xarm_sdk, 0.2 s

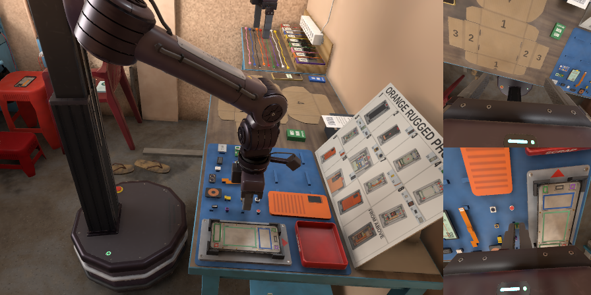R 376 -498 46, 0 1 -100, -19 -98 -1, 8. L 511 17 314, 0 0 -100, 0 -100 0, 110. Base. Camera 199 -1003 607, 16 78 -60, 99 -16 6
right.set_servo_cartesian([376.2, -497.8, 46.2, -179.7, 0.1, -10.7])
right.set_gripper_position(60)
left.set_servo_cartesian([511.5, 16.8, 314.2, -179.9, 0.1, 0.0])
left.set_gripper_position(850)
base.move(0.0, 0.0, 0.0)

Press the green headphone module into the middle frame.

right.set_servo_cartesian([400.0, -530.4, 55.2, -179.7, 0.1, -10.8])
right.set_gripper_position(40)
left.set_servo_cartesian([511.6, 16.7, 314.2, -179.8, 0.2, 0.0])
